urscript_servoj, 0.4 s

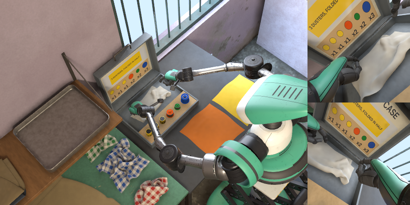R joints 84 18 -89 64 -136 53 -123, 694 -48 79, 9 -1 -100, 99 8 9, 0, tips 32 78 94, 28 110 122, 6 40 64, -10 38 59, -22 37 54. L joints 73 26 -76 54 49 -40 30, 721 178 21, 9 0 -100, -99 13 -9, 0, tips 33 -78 94, 29 -110 121, 6 -40 64, -10 -37 58, -22 -37 54. Torso joints 219. Base. Camera -218 755 1751, 45 -33 -83, -70 -71 -10
servoj([1.4675, 0.3170, -1.5497, 1.1178, -2.3760, 0.9272, -2.1554]) # right
rq_move(255) # right
set_thumb([0.032, 0.078, 0.094]) # right
set_index([0.028, 0.110, 0.122]) # right
set_middle([0.006, 0.040, 0.064]) # right
set_ring([-0.010, 0.038, 0.059]) # right
set_little([-0.022, 0.037, 0.054]) # right
servoj([1.2733, 0.4609, -1.3191, 0.9406, 0.8585, -0.6931, 0.5233]) # left
rq_move(255) # left
set_thumb([0.033, -0.078, 0.094]) # left
set_index([0.029, -0.110, 0.121]) # left
set_middle([0.006, -0.040, 0.064]) # left
set_ring([-0.010, -0.037, 0.058]) # left
set_little([-0.022, -0.037, 0.054]) # left
set_torso([0.219])
set_base([0.000, 0.000, 0.0000])

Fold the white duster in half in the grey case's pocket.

set_index([0.028, 0.109, 0.122]) # right
set_little([-0.022, 0.037, 0.055]) # right
servoj([1.2658, 0.4568, -1.3192, 0.9309, 0.8554, -0.6827, 0.5223]) # left
set_index([0.029, -0.109, 0.121]) # left
set_base([0.000, 0.000, -0.0001])
